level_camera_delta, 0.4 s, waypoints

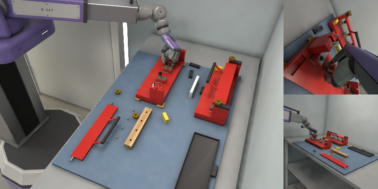R 129 755 998, -26 90 -36, 88 6 -46, 9, tips 15 28 122, 15 67 123, 6 36 87, -9 32 78, -18 32 70. Base. Camera 820, 0 69 72, 100 0 0

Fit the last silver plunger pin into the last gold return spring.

R500508499500500500501t500499500i500500500m500500501r500500500l500500500 B500500500
